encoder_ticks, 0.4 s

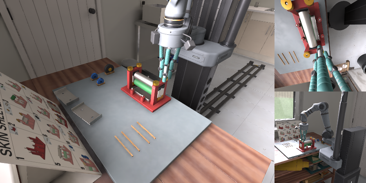R joints -4 -24 9 118 -16 61 69, 468 149 148, -1 0 -100, -84 -55 0, 24. Torso joints 743. Base. Camera 914 474 467, -54 -60 -60, -76 65 3
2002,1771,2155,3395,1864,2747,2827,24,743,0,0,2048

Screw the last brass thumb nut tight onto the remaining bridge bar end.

1919,1900,2140,3412,1865,2743,3350,13,743,0,0,2048
